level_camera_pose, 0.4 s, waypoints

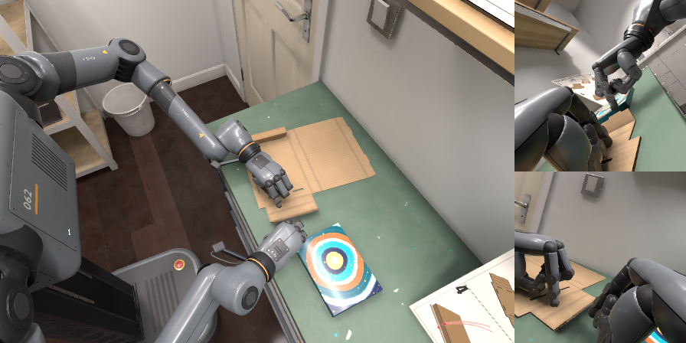R 28 723 301, 20 80 57, 75 -50 44, 0, tips 24 44 81, 24 48 124, 6 44 75, -13 40 67. L 12 742 382, 42 78 -47, -50 63 59, 0, tips 23 -44 81, 23 -46 123, 6 -44 75, -13 -40 67. Base. Camera 756, -5 84 54, 100 6 0
R507681325520580557575450544000t500500500i500500500m500500500r500500500 L503686345542578453450563559000t500500500i500500500m500500500r500500500 B500500500

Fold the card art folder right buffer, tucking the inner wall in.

R507682326520580557575450543000t500501501i500499500 L503691345541578453449562560000t500499500r500500501 B500500502
